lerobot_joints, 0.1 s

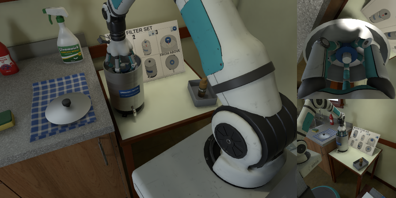R joints 1 39 88 0 52 115, 658 -15 220, -1 0 -100, -44 -90 0, 51, tips 0 -32 146, 31 -10 146, 21 27 146, -20 28 146, -31 -10 146. Torso joints 715. Base. Camera -35 282 741, 62 -38 -69, -55 -84 -4
{"j1.pos": 1.5, "j2.pos": 39.4, "j3.pos": 88.4, "j4.pos": -0.1, "j5.pos": 52.4, "j6.pos": 114.6, "grip.pos": 32, "thumb_x.pos": 0.0, "thumb_y.pos": -32.1, "thumb_z.pos": 145.9, "index_x.pos": 30.9, "index_y.pos": -10.4, "index_z.pos": 145.8, "middle_x.pos": 20.6, "middle_y.pos": 26.7, "middle_z.pos": 146.1, "ring_x.pos": -19.8, "ring_y.pos": 27.6, "ring_z.pos": 145.6, "little_x.pos": -31.5, "little_y.pos": -9.6, "little_z.pos": 145.9, "t1.pos": 714.5, "forward.pos": 0.0, "left.pos": 0.0, "turn_left.pos": 0.0}

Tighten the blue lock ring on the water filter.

{"j1.pos": 1.6, "j2.pos": 38.9, "j3.pos": 89.0, "j4.pos": 0.1, "j5.pos": 51.8, "j6.pos": 139.8, "grip.pos": 22, "thumb_x.pos": 0.0, "thumb_y.pos": -1.2, "thumb_z.pos": 127.7, "index_x.pos": -9.2, "index_y.pos": 2.9, "index_z.pos": 117.6, "middle_x.pos": -7.4, "middle_y.pos": -7.3, "middle_z.pos": 117.1, "ring_x.pos": 5.2, "ring_y.pos": -6.9, "ring_z.pos": 118.1, "little_x.pos": 8.5, "little_y.pos": 2.4, "little_z.pos": 117.9, "t1.pos": 714.6, "forward.pos": -0.1, "left.pos": 0.0, "turn_left.pos": 0.0}
